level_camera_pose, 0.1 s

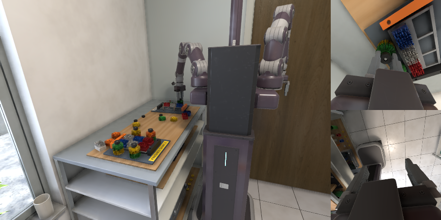R 737 303 1156, 0 100 0, 93 0 -38, 94. L 114 407 1546, 1 100 1, -88 1 -48, 28. Base. Camera 494, -2 31 95, 100 5 0
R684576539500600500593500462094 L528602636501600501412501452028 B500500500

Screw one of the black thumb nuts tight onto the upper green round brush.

L528602637501600500412500452043
